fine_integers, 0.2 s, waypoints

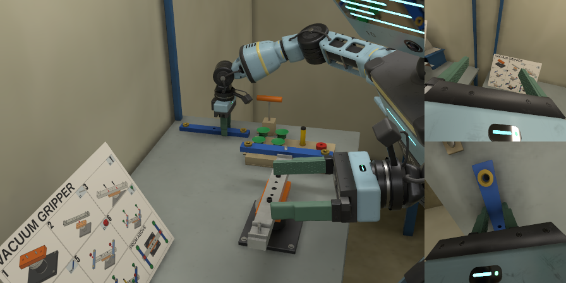R 509 -615 15, 1 0 -100, 33 94 0, 30. L 472 370 437, 99 -15 -8, -16 -98 -9, 110. Base. Camera 563 934 825, 0 -88 -48, -100 3 -5
50869,-61531,1464,5193,30877,19,2955,47201,36964,43719,22569,-2838,21060,11000,0,0,0

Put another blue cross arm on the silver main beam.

50870,-61530,3064,5196,30878,14,0,47198,36975,43711,22569,-2837,21059,11000,-20,-2,-1
